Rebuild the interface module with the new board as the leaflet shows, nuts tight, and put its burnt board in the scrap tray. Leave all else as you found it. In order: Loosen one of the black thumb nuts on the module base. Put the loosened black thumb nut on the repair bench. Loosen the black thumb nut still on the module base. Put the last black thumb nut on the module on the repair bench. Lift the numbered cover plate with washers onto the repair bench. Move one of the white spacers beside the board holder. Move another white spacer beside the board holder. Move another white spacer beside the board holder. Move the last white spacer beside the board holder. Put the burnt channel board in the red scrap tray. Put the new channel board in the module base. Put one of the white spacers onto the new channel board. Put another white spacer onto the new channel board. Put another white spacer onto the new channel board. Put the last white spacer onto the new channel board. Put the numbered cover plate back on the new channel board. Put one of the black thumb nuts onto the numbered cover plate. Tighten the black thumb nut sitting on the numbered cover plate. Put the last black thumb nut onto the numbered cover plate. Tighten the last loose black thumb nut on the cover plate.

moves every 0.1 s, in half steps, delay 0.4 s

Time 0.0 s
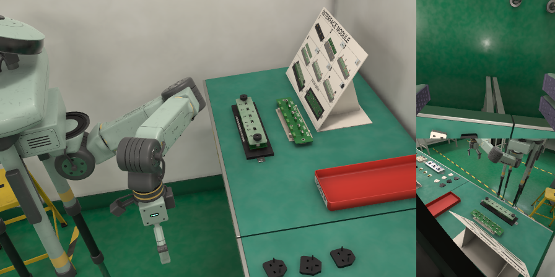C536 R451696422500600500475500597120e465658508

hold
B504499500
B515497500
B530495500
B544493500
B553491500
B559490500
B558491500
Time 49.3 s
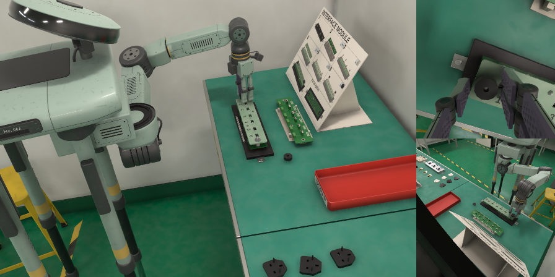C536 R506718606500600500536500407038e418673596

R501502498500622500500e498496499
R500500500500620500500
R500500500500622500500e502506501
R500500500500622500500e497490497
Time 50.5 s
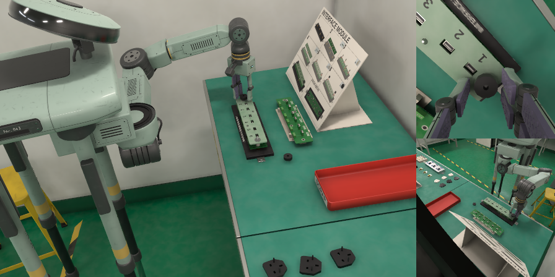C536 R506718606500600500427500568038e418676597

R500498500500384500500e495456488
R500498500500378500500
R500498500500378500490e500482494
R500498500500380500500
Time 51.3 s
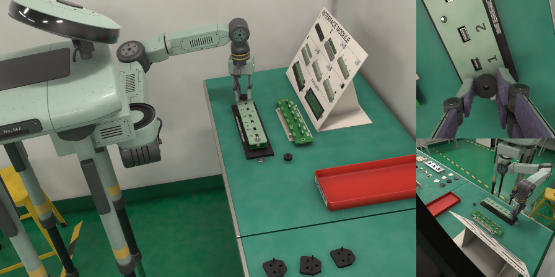C536 R506718606500600500401500513026e417667594

R503498500498380499500e500508503
R503498500500378500500
R503498500501380498500e502502501
R504498501501380498500
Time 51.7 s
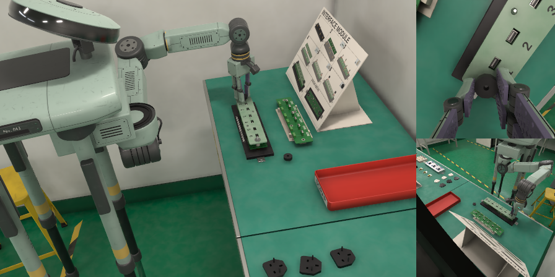C536 R506718606500600500429500430025e417662593

R504498501501380498500e500508503
R504500501501380498500e499506502
R504498501501376498500e500502500
R503498503501378498500e500502500
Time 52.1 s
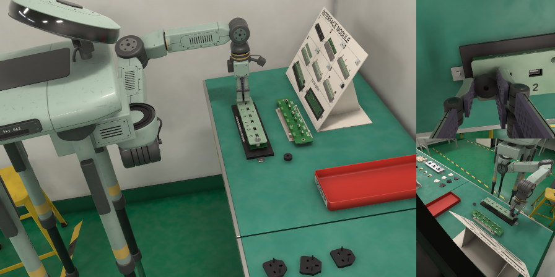C536 R506718606499600500510500400025e417663593

R503498503501382498500
R503498503503378500500e500500500
R503498503503378500500
R503498503500378500500e503504503
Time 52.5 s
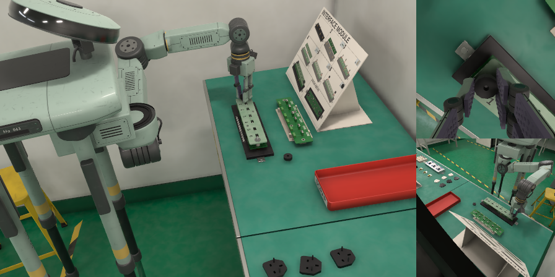C536 R506718605499600499584500446025e417663593

R502498504500380500500e500506503
R502498504500384500513
R500500503502418501500
R500500503502458501500
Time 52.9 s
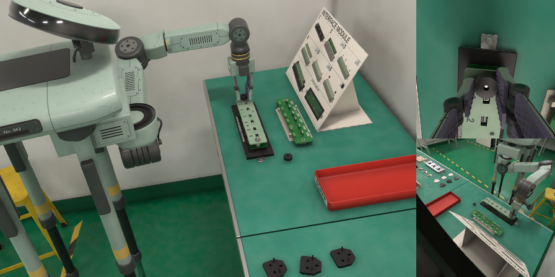C536 R506718605500600500595500532025e417662592

R500500500500484500500
hold
hold
hold
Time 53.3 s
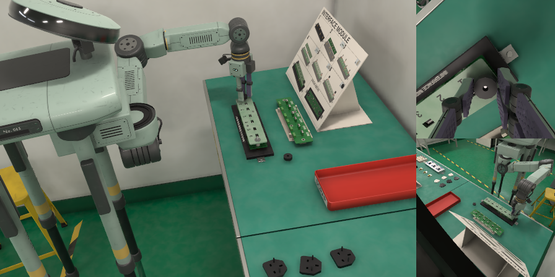C536 R506718606500600500546500589031e417661592

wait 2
R500500500500550500500
R500500500500600500500
R502500501500620500500e501538514
R500500500500622500500
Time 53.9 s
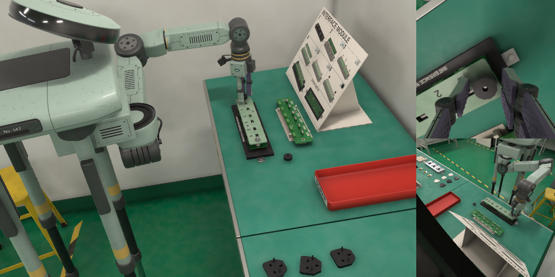C536 R506718606500600500540500592038e417660592

R500500500500622500500
R500500500500620500500
R500502500500622500500
R500500500500618500500
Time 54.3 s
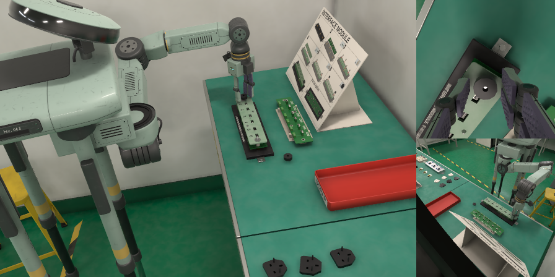C536 R506718606500600500583500555038e417665593

R502500501500622500500e502514504
R502500501500622500500e500500500
R500500500501620498500
R500500500501620498500e499506502
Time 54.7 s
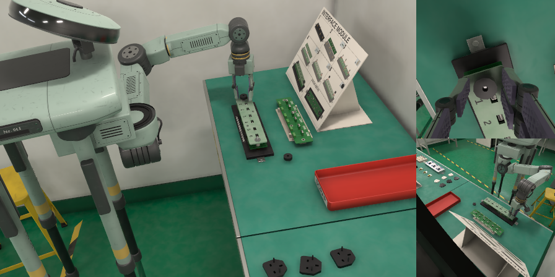C536 R506718606500600500595500470038e417671595

R500500500500622500500e497492497
R500500500502622501500
R500500500500620500500e503508503
R502500501500622500500e501492498
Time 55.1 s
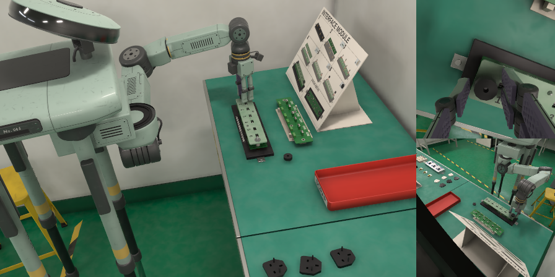C536 R506718606500600500536500407038e418673596

R502500501500624500500
R500500500500622500500
R500500500500622500500e503498500
R500502500500622500500e500488497
